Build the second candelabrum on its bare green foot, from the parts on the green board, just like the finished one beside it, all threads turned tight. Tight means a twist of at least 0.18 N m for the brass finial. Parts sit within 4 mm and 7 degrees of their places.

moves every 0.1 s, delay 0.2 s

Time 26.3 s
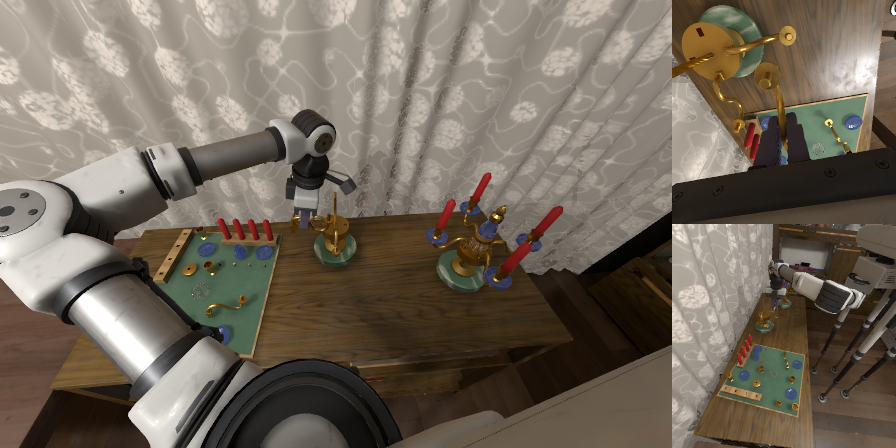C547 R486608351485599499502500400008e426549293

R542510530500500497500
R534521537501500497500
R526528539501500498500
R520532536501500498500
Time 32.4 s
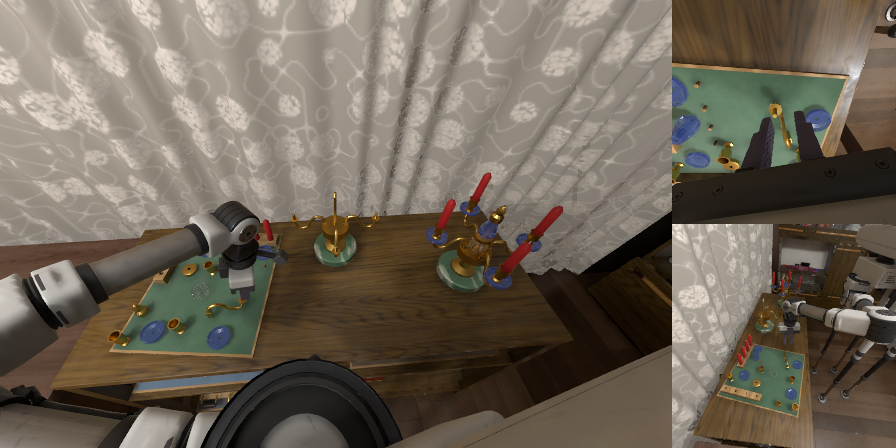C547 R443640322481598494529499404025e408559250

R473510496500498502500
R486505498
R495501499500499500500
hold
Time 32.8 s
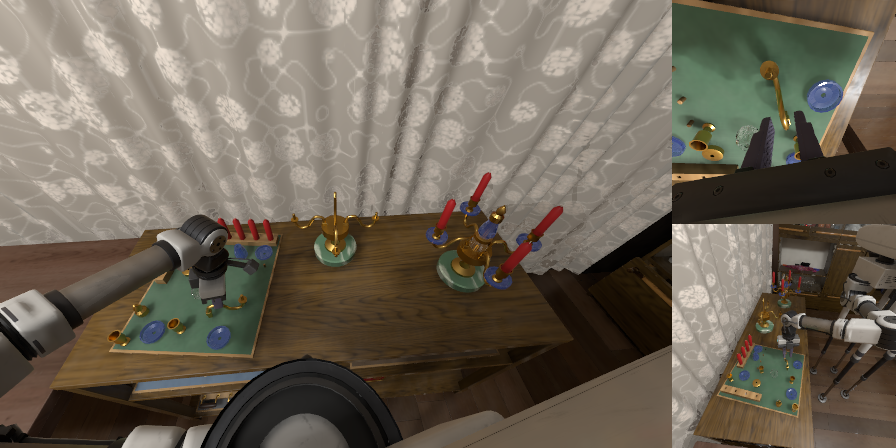C547 R428646320480598493533500406025e408562243

hold
R500508501
R499515501501500500500
R499519501
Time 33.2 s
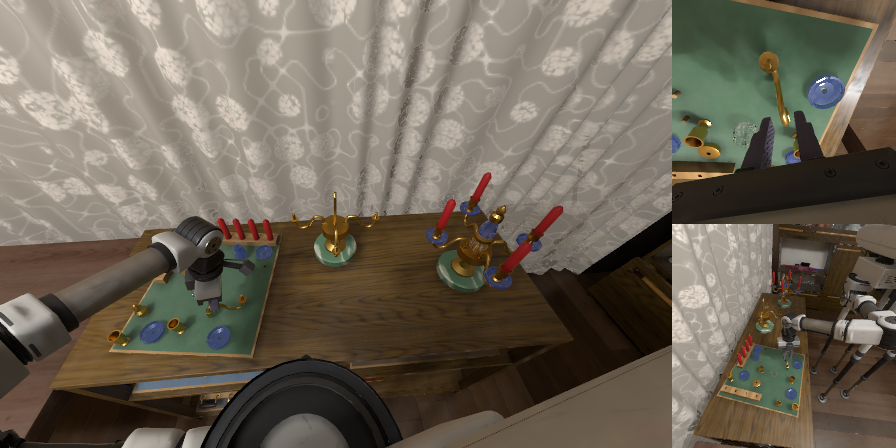C547 R425646319479598492534500406025e407562242

R500519500
R500516501
R500512500
R500506500
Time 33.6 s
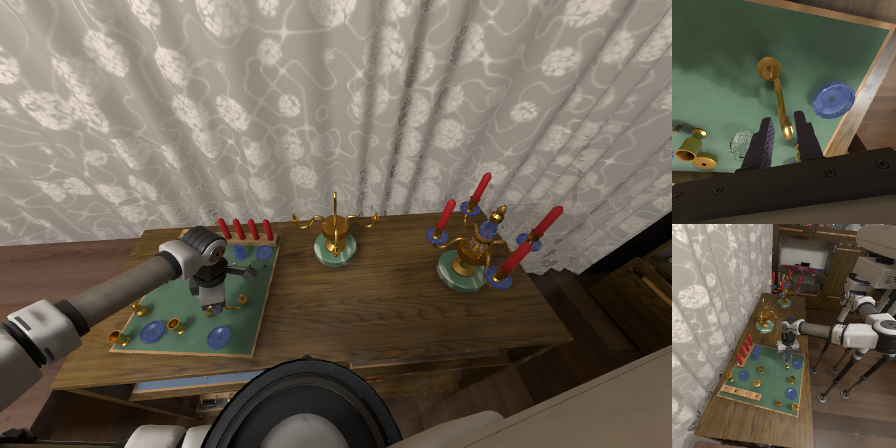C547 R425654320479598493534500406025e407567243

hold
hold
R500500500500500500475
hold
hold
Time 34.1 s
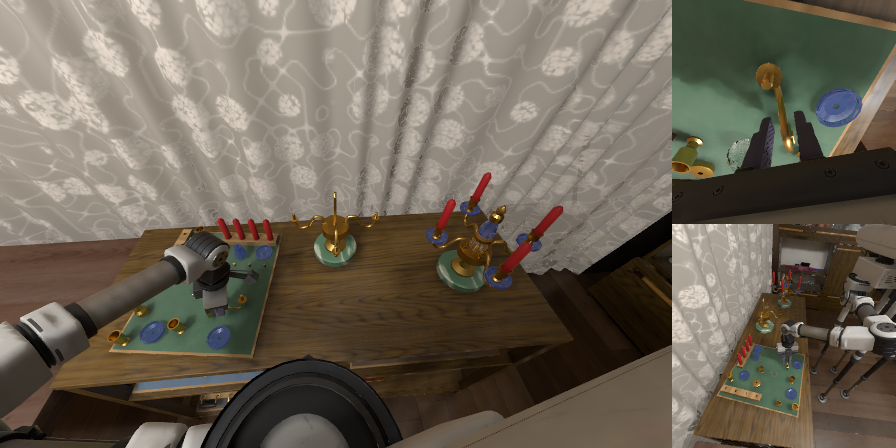C547 R425657320480598493534500406025e407568244

hold
hold
hold
hold
